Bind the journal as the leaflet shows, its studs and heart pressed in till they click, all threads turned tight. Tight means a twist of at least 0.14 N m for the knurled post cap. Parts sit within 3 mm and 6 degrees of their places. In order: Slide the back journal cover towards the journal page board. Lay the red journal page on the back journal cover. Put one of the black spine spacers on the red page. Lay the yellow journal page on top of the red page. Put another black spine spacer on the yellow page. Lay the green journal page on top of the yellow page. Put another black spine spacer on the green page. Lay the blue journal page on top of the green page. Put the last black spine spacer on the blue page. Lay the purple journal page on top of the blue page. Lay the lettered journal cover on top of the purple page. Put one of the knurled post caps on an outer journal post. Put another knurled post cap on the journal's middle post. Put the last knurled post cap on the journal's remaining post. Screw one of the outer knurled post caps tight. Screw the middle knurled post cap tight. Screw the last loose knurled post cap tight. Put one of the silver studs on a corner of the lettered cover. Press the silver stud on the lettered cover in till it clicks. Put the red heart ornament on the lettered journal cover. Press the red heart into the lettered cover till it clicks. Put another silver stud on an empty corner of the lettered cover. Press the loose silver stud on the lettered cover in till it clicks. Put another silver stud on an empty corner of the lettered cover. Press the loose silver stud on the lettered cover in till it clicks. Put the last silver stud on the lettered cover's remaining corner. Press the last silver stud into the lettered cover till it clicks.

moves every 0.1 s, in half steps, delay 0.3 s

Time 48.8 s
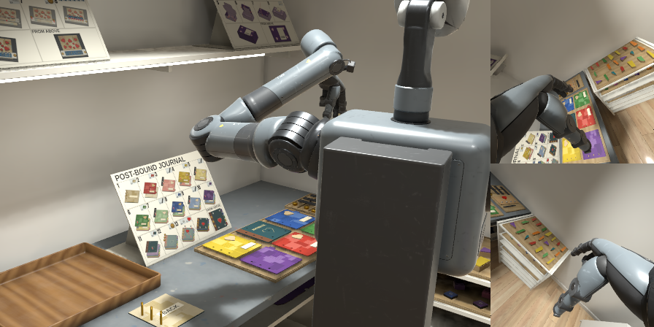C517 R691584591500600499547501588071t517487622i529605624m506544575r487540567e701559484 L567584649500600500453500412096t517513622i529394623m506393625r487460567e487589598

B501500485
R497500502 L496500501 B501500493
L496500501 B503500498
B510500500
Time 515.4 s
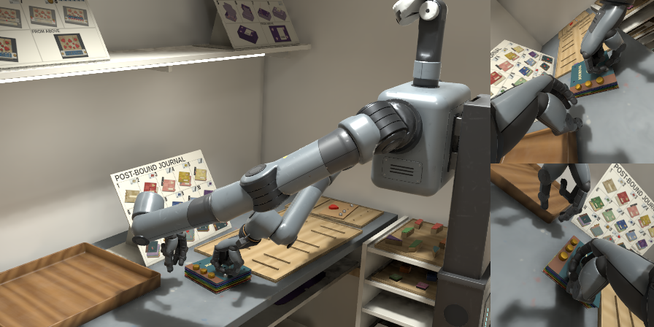C517 R492697636497600502422496563000t517536606i525556608m506544571r487540563e574616678 L457686629500600500464500407029t517476624i526430625m506430624r487460567e515609567

hold
hold
hold
hold
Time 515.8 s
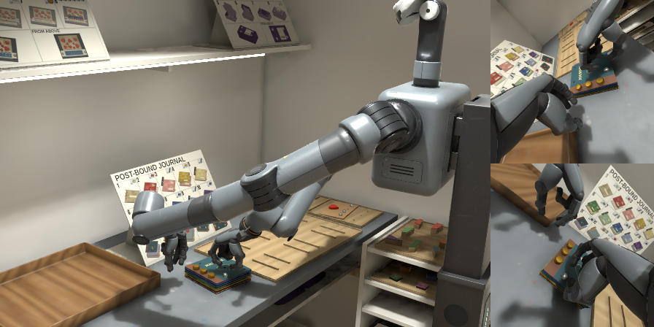C517 R492692636497600502422496563011t517527608i526566609m506544575r487540566e573614681 L457686629500600500464500407029t517476624i526430625m506430624r487460567e515609567

R504494502
R507490510500498500500t500497500i500503500
R514490525500496500500t500492500i501508500
R524490542500494500500t500490500i501512501
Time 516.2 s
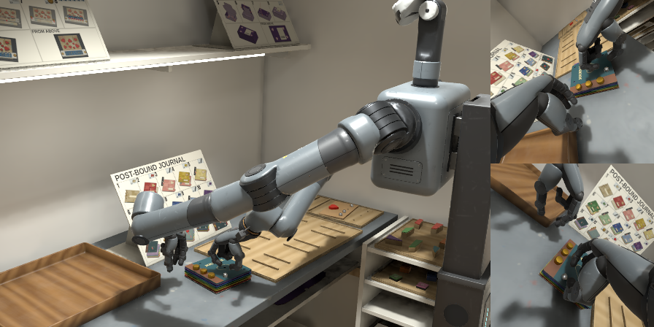C517 R492691636497600502422496563011t517527608i526566609m506544575r487540566e573613681 L457686629500600500464500407029t517476624i526430625m506430624r487460567e515609567

R537492562500492500500t500490501i501510501e518488587
R546494578500490500500e528484599
R552496586500488500500t500497500e539482604
R556500591500488500500e549480601
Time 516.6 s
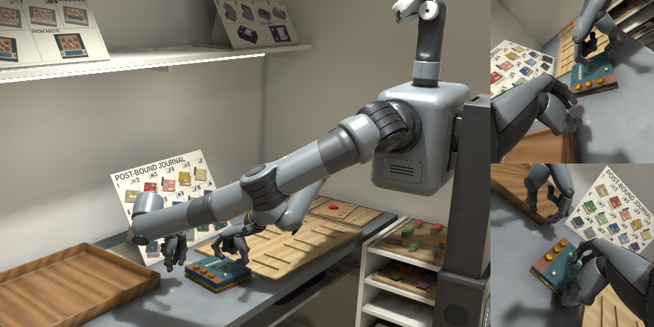C517 R497689644497600502419496559026t517517608i527576610m506544575r487540566e576612694 L457686629500600500464500407029t517476624i526430625m506430624r487460567e515609567

R557502592500488500500e554476595
R555502589499488498500e558472587
R553500590500486497500e563470580
R554500592500486500500e566464573
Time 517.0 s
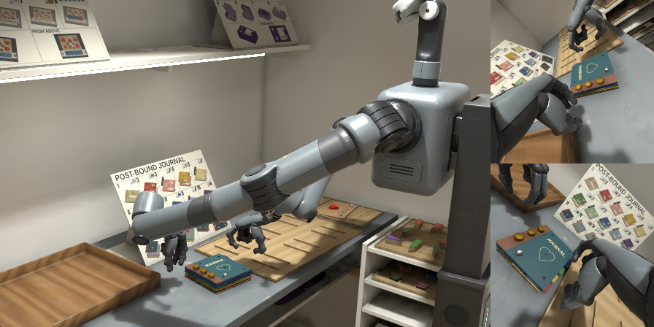C517 R509689664496600502415495552030t517514608i527578610m506544575r487540566e585608716 L457686629500600500464500407029t517476624i526430625m506430624r487460567e515609567

R557502592500488500500
R553500590500488500500
R553500590499488498500
R553500590499488498500e575460543
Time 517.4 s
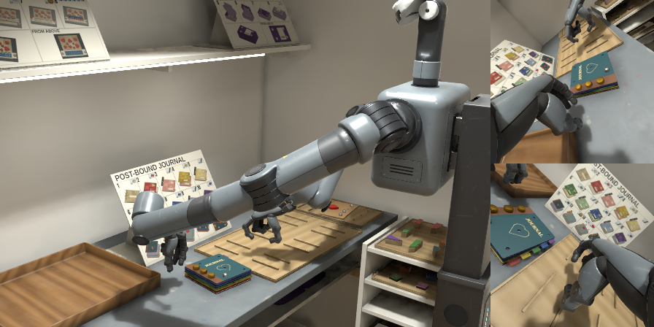C517 R520689683496600502410495543030t517514608i527578610m506544575r487540566e600601732 L457686629500600500464500407029t517476624i526430625m506430624r487460567e515609567

R555500589500488500500e572456536
R554502592500488500500e575460529
R554502592500488500500e575460523
R555500589500486500500
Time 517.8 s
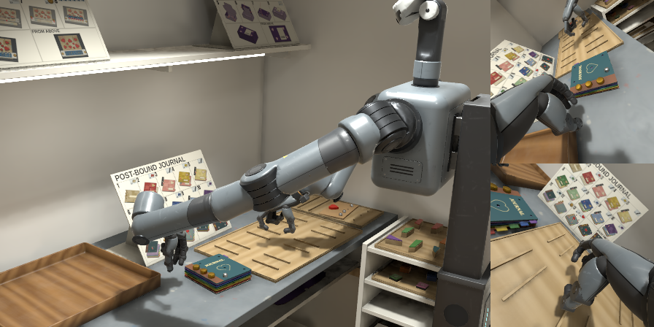C517 R531689700496600501407496535030t517514608i527578610m506544575r487540566e612595740 L457686629500600500464500407029t517476624i526430625m506430624r487460567e515609567

R553500590500486500500
R554500592500488500500
R554502592500488500500
R553500590500488500500
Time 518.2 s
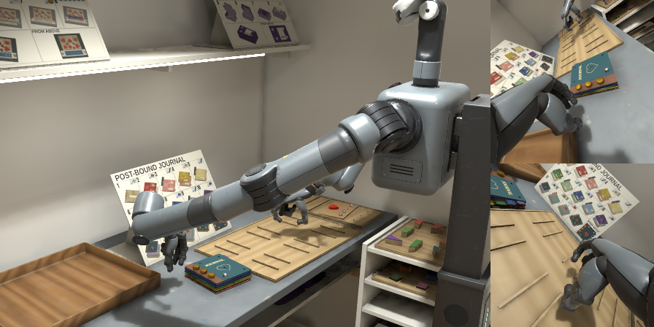C517 R544689723496600501403495525030t517514608i527578610m506544575r487540566e633585746 L457686629500600500464500407029t517476624i526430625m506430624r487460567e515609567

R552500591500488500500
R553500593500488500500
R554502592500486500500
R554502592500486500500
